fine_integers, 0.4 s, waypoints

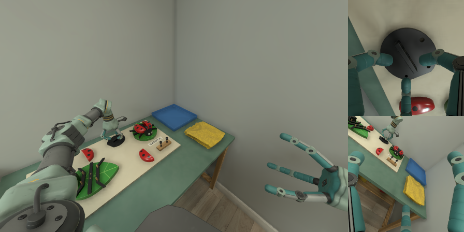R 426 -118 292, 23 97 -12, 96 -20 18, 142, tips 0 -82 147, 71 41 147, -71 41 147. L 442 675 41, 0 0 -100, 7 -100 0, 48, tips 0 32 133, 28 -16 132, -28 -16 133. Base. Camera 104 43 585, 75 40 -53, 47 -88 0
42568,-11817,29244,-13932,-13297,-14297,14210,0,-8181,14669,7070,4080,14674,-7069,4080,14674,44224,67462,4144,31366,1150,-51,4771,0,3172,13272,2772,-1579,13249,-2783,-1566,13275,0,0,0

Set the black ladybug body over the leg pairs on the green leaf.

42551,-11846,29253,-13917,-13292,-14312,14210,0,-8180,14669,7068,4079,14675,-7068,4079,14675,44156,67493,2127,31395,1150,55,3542,0,2558,13278,2139,-1259,13249,-2051,-1245,13276,8,10,-2
